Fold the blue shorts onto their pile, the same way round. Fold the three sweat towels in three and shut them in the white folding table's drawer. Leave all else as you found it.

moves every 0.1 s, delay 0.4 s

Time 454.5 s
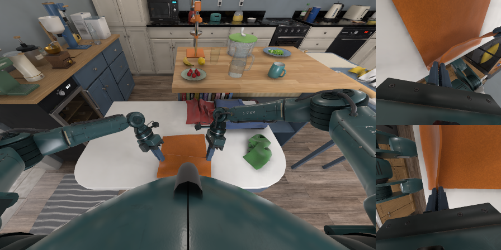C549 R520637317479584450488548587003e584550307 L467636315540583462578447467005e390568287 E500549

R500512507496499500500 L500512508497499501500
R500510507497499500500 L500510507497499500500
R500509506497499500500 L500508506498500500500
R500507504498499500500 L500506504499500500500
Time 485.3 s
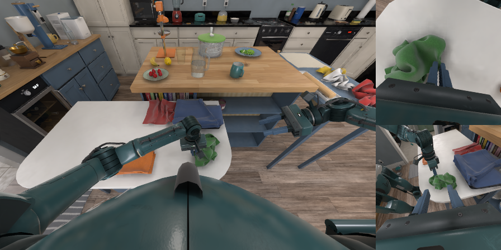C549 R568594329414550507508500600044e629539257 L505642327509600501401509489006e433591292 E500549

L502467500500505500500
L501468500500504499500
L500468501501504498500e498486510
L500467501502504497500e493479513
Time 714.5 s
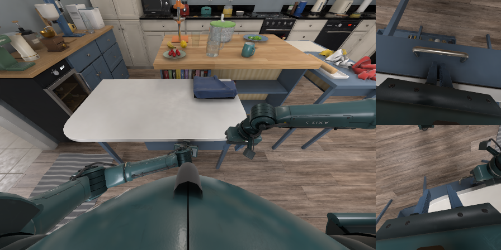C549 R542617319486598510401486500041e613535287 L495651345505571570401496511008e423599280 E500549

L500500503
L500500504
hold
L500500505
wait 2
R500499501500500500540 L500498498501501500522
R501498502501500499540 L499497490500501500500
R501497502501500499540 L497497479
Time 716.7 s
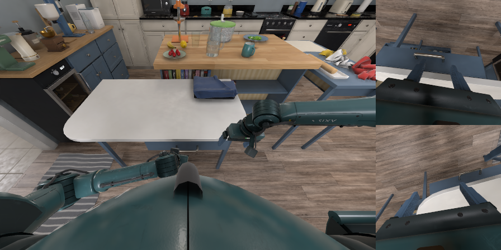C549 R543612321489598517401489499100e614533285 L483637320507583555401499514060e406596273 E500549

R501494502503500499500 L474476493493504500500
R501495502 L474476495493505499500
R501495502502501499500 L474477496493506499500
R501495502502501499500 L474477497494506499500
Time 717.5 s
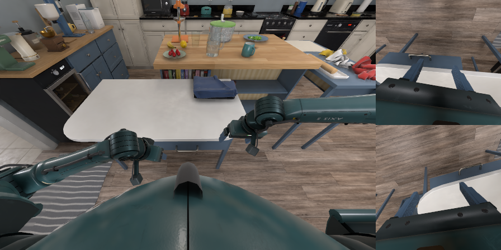C549 R543608323492597523400491499100e615531285 L462617312512593534403504522070e385581271 E500549

R500497502501500500500 L486487499497503500500
R500498501 L490492499498502500500
R500499500501500500500 L495496499
L498499500
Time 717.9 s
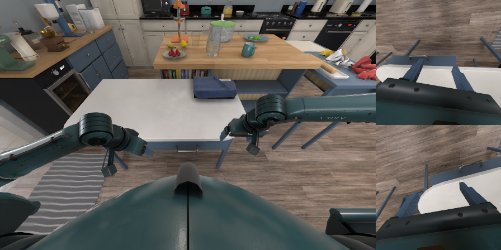C549 R544606324493596526400493499100e615530284 L452608311515596525405508530070e376570267 E500549

hold
hold
B503500500
B513503500
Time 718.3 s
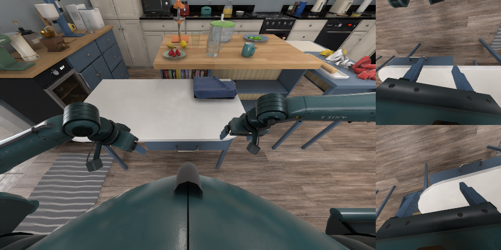C549 R544605324493596528400493499100e615530284 L447603310516596521406509533070e373565264 E500549

B527507500
B541510501
B551513501
B558515501
B560516501
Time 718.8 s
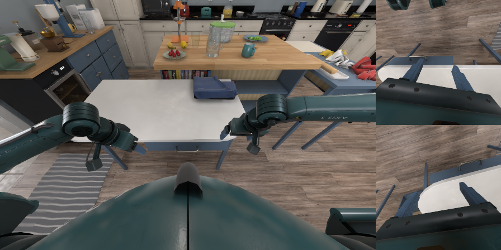C549 R544605325493596528400493499100e615530285 L447603310516596521406509533070e373565265 E500549

B559515501
B554514501
B545511500
B533508500
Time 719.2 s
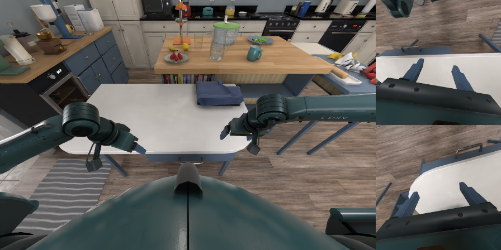C549 R544605324493596528400493499100e615530284 L447604310516596521406509532070e373565264 E500549

B519505500
hold
hold
hold
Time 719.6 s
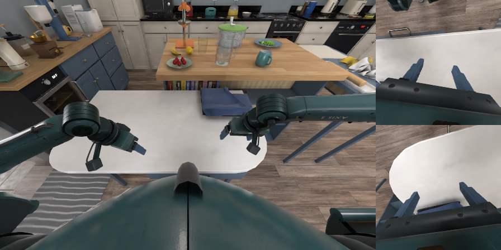C549 R544605324493596527400493499100e615530284 L447604310516596521406509533070e373565264 E500549

hold
hold
hold
hold
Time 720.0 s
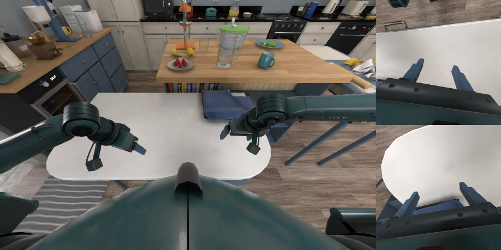C549 R544605325493596528400493499100e615530284 L447603310516596521406509533070e373565264 E500549

R500500508501500500500
R500500517502500499500
R500500527504500499500
R501499535505500499500
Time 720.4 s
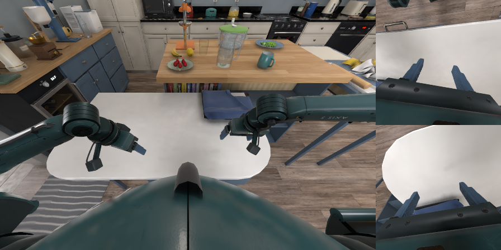C549 R544605324493596528400493499100e615530284 L447604310516596521406509533070e373565264 E500549

R501499540506500499500
R501499542506500499500
R500500544506501499500
R501499543506501499500e486500514
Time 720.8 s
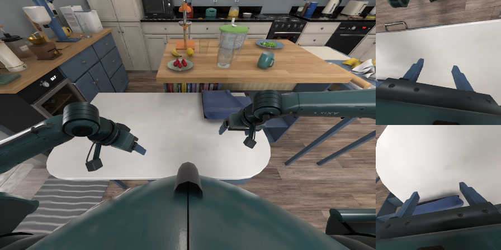C549 R544605333494595531400494499100e613530286 L447604310516596521406509533070e373565264 E500549

R501499544507500499500e485499514
R501499543507500499500
R501500544507500499500
R501499544507501498500
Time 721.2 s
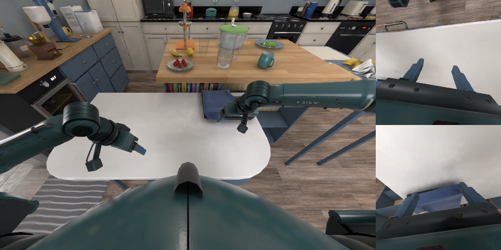C549 R544605353496592540400496499100e607531293 L447604310516596521406509532070e373565264 E500549

R501499544507501498500
R500499544506500499500
R501503542506500499500
R501506541506500499500
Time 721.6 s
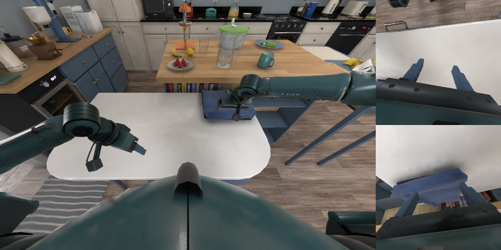C549 R545605371498587548400498499100e600532299 L447604310516596521406509533070e373565264 E500549

R501514537504500499500
R500520531
R500524525501500500500
R500523520
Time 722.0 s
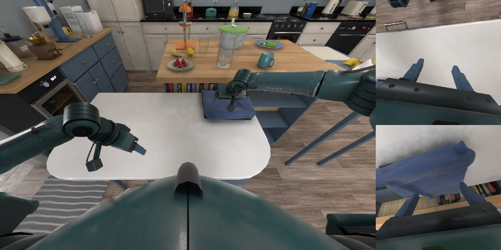C549 R545605387500584555400500500100e594535303 L447604310516596521406509533070e373565264 E500549

R500518515
R500512509
R500506504
hold
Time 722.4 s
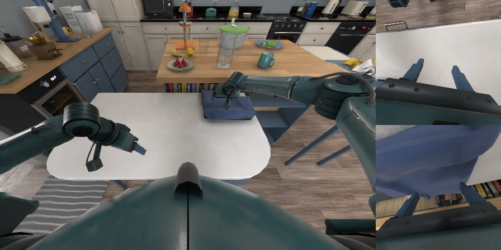C549 R545613400500582557400500499100e584542308 L447604310516596521406509533070e373565264 E500549

hold
R500500500
hold
R500501501
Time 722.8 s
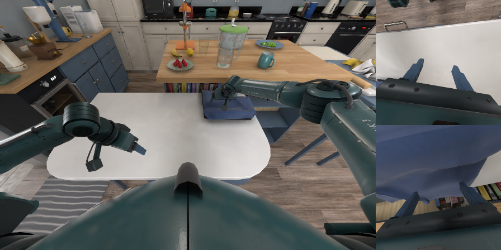C549 R545618403500582557400500499100e578547310 L447604310516596521406509533070e373565264 E500549

R500503501
R500505500
R500507500
R500508500
R500508501
R500506501
R500505501
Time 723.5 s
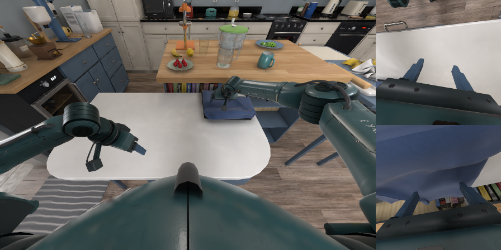C549 R545619404500582557400500499100e578547310 L447604310516596521406509533070e373565264 E500549

R500504500
R500504500
hold
hold
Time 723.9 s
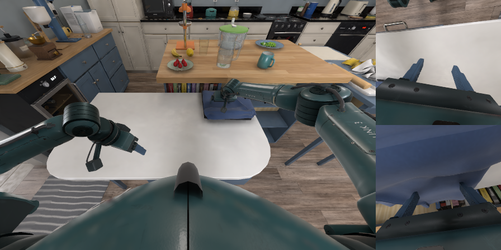C549 R545622404500582557400500499100e576550310 L447604310516596521406509533070e373565264 E500549

hold
R501501501
R501501503
R500502504
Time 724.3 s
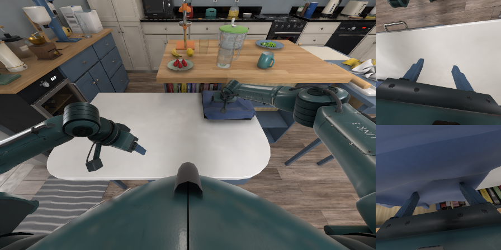C549 R545623404500582557400500499100e576550310 L447604310516596521406509533070e373565264 E500549

R500502505
R500501506
R500501507
R500501507
R500501507
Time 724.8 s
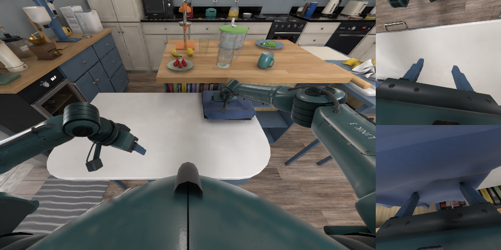C549 R545623405500582557400500499100e575550310 L447604310516596521406509533070e373565264 E500549

R500501507
R500501506
R500501504
R500501503
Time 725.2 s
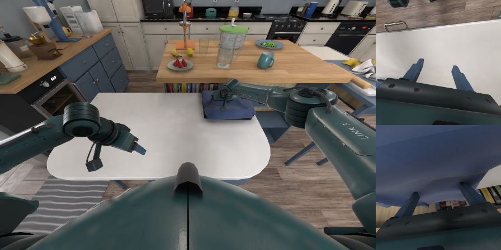C549 R545623408500582557400500499100e572552311 L447604310516596521406509533070e373565264 E500549

hold
hold
R500501501
hold
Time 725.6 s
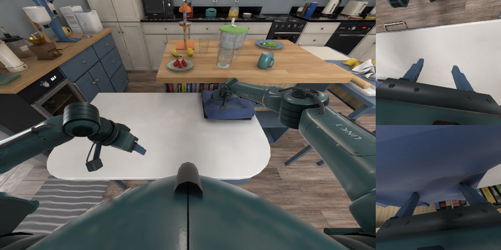C549 R545623410500582557400500499100e568553311 L447604310516596521406509533070e373565264 E500549

R500500501
R500496500
R500490499
R500483498
R501479496
R504476491497500500500
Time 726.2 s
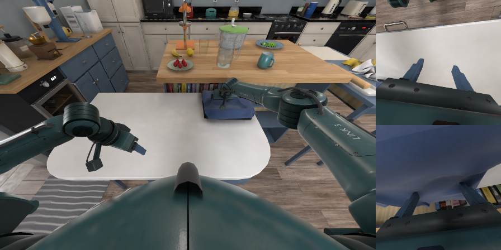C549 R545623410500582557400500499100e568553311 L447604310516596521406509533070e373565264 E500549

R506477485494500500500
R507478482492500500500
R508480480492500500500
R508480480492500500500
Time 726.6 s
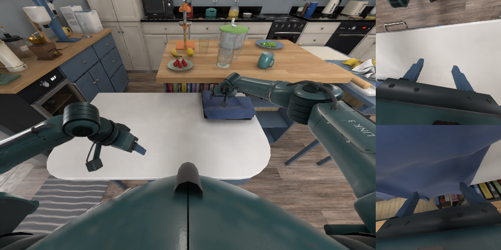C549 R546615408500583556400500499100e574547311 L447604310516596521406509533070e373565264 E500549

R508481480492500500500
R507482482492500500500
R506486485494500500500
R504490489495500500500
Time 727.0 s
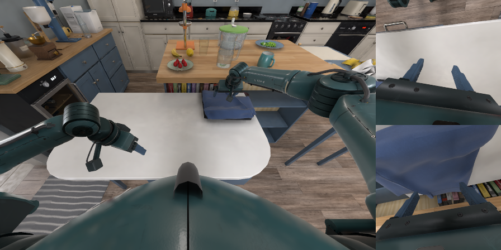C549 R549606400500588547400500500100e582540309 L447604310516596521406509533070e373565264 E500549

R504493493
R501496496498500500500
hold
hold
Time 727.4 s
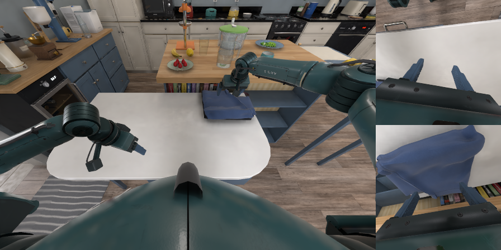C549 R551600394500592540400500500100e586536307 L447604310516596521406509533070e373565264 E500549

hold
R501503498499500500510
R502507496497500500500
R503511493496500500500
R503513490495500501500
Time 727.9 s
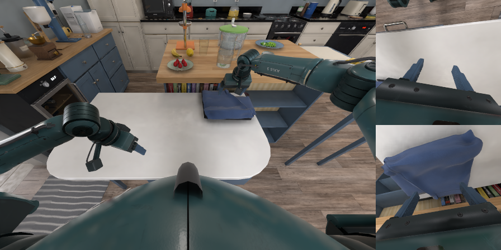C549 R552599392500593537400501500100e587535307 L447604310516596521406509533070e373565264 E500549

R504515488493500500500
R504515488493500500500
R503514489494500500500
R503513490494500500500
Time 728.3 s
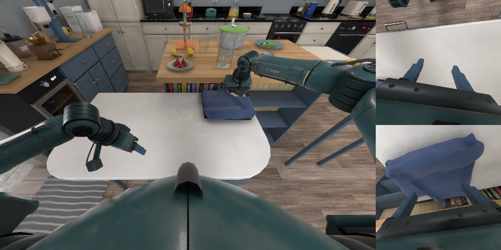C549 R553601391500594534400500500110e587536307 L447604310516596521406509533070e373565264 E500549

R503509493496500500500
R502506496497500500500
R501504498
R500505499
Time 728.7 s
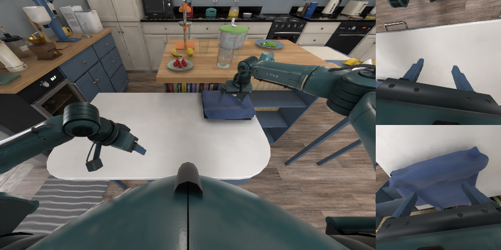C549 R554607386500597525400500500110e588538306 L447604310516596521406509533070e373565264 E500549

R500507499
R500508499
R500510500e497501502
R500510500
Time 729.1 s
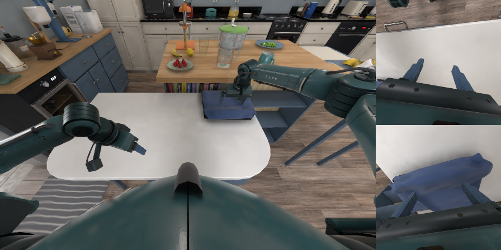C549 R555610384500598521400500500110e587540307 L447604310516596521406509533070e373565264 E500549

R500510500
R500510500
R500511501
R500511501
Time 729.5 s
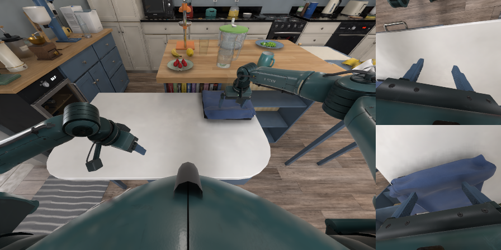C549 R555613383500598521400500500110e587540307 L447603310516596521406509533070e373565264 E500549

R500510501
R500510501
R500509501
R500508501
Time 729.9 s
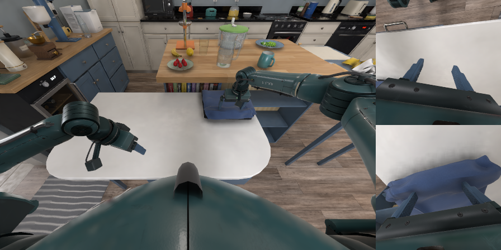C549 R555617383500598521400500500110e586542307 L447603310516596521406509533070e373565264 E500549

R500506501
R500505500
R500503500
R500502500
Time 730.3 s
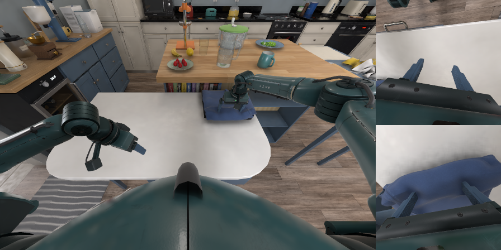C549 R555622384500598521400500500110e584545308 L447603310516596521406509533070e373565264 E500549

hold
hold
hold
R500497500
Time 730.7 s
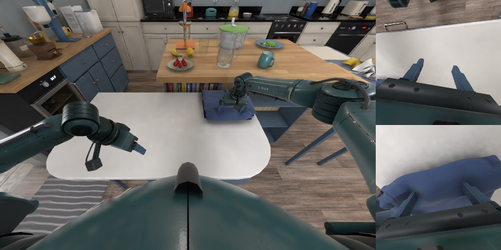C549 R555623384500598521400500500110e584545308 L447603310516596521406509533070e373565265 E500549

R500491499
R500484498
R500479498
R500476497
R501477495
R501480491503500500500
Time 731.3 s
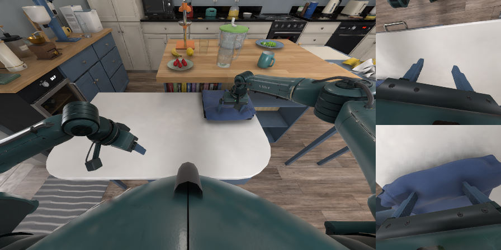C549 R555620383500598521400500500110e585543307 L447603310516596521406509533070e373565264 E500549

R502484486505500500500
R503490480507500500500
R503493478508500500500
R502494476508500500500
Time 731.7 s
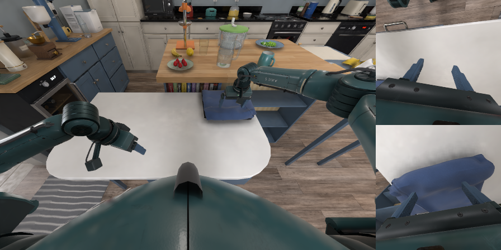C549 R555610381500597522400500500110e590538305 L447603310516596521406509533070e373565264 E500549

R502494477508500500500
R502494479507500500500
R502495482505500500500
R501497487504500500500
